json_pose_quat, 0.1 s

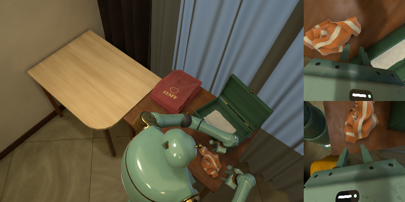R 422 -135 89, -6 47 -88, 89 43 17, 37. L 476 48 90, -9 23 -97, 63 76 12, 28. Base. Camera -196 -292 1615, 26 47 -84, 89 -46 2
{"right": {"position": [0.422, -0.135, 0.089], "rotation": [0.152, -0.498, -0.832, -0.191], "gripper": 0.037}, "left": {"position": [0.476, 0.048, 0.090], "rotation": [0.079, -0.330, -0.936, -0.094], "gripper": 0.028}, "base": [0.000, 0.000, 0.000]}

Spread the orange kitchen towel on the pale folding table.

{"right": {"position": [0.424, -0.135, 0.088], "rotation": [0.149, -0.448, -0.858, -0.200]}, "left": {"position": [0.474, 0.054, 0.095], "rotation": [0.064, -0.259, -0.960, -0.088]}}
